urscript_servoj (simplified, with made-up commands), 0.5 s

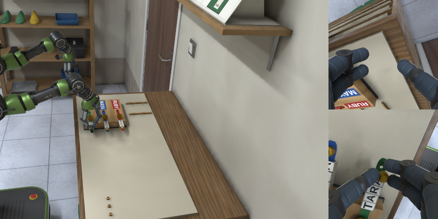R joints -15 -1 106 -1 -68 167, 502 -134 90, 0 -17 -99, -91 -42 7, 7, tips 0 -13 146, 12 9 145, -12 11 147. L joints 17 -11 124 -16 -79 -134, 436 330 139, 16 -18 -97, 50 86 -8, 35, tips 0 26 146, 12 -26 147, -12 -25 146. Torso joints 759. Base. Camera 418 -1424 957, 28 82 -51, 96 -27 10
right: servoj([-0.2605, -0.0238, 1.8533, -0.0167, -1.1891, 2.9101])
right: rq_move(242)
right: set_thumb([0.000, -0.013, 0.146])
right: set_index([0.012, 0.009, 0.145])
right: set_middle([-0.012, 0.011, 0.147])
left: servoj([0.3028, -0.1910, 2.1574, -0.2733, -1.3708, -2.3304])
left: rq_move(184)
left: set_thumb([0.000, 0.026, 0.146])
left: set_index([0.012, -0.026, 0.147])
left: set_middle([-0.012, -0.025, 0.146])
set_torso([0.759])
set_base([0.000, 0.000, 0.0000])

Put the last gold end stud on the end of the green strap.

right: servoj([-0.2449, -0.0239, 1.8059, -0.0070, -1.1417, 2.8943])
right: rq_move(255)
right: set_thumb([0.000, -0.010, 0.145])
right: set_middle([-0.012, 0.006, 0.145])
left: rq_move(183)
left: set_thumb([0.000, 0.027, 0.146])
left: set_middle([-0.012, -0.026, 0.147])
set_base([0.000, 0.000, -0.0001])
